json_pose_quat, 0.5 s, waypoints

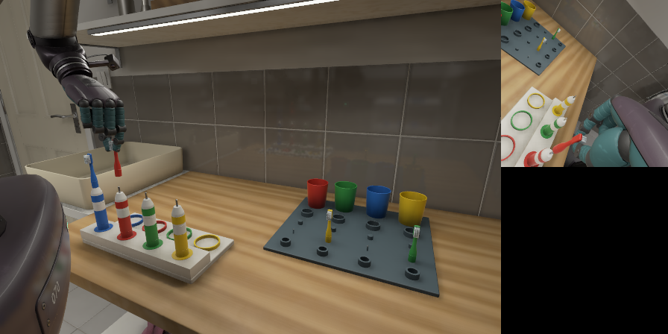R 223 368 236, -3 -7 -100, 48 -88 5, 0, tips 17 38 124, 21 55 125, 7 45 62, -10 44 55, -23 42 50. Base. Camera 196 -241 351, 46 84 -29, 87 -49 -3
{"arm": {"position": [0.223, 0.368, 0.236], "rotation": [0.029, 0.968, 0.248, -0.021], "gripper": 0.000, "thumb": [0.017, 0.038, 0.124], "index": [0.021, 0.055, 0.125], "middle": [0.007, 0.045, 0.062], "ring": [-0.010, 0.044, 0.055], "little": [-0.023, 0.042, 0.050]}, "base": [0.000, 0.000, 0.000]}

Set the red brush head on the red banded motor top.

{"arm": {"position": [0.223, 0.368, 0.233], "rotation": [0.037, 0.979, 0.200, -0.026], "thumb": [0.022, 0.055, 0.117], "index": [0.020, 0.037, 0.117], "middle": [0.007, 0.045, 0.063], "ring": [-0.010, 0.043, 0.056], "little": [-0.022, 0.042, 0.050]}, "base": [0.000, 0.001, 0.000]}
